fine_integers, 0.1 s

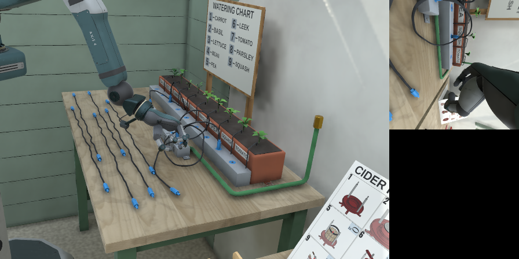R 175 -660 942, -40 -66 -64, 83 -55 4, 10, tips 18 29 107, 18 65 108, 6 43 74. Base. Camera -662 -1162 1427, 81 43 -39, 49 -87 6
17517,-66028,94173,22174,11697,-10164,973,1764,2943,10664,1762,6498,10769,632,4332,7425,0,0,0

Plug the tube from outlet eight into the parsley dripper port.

15502,-67313,89052,22553,11408,-10194,1017,1714,2849,10632,1762,6476,10768,628,4315,7358,5,-1,3
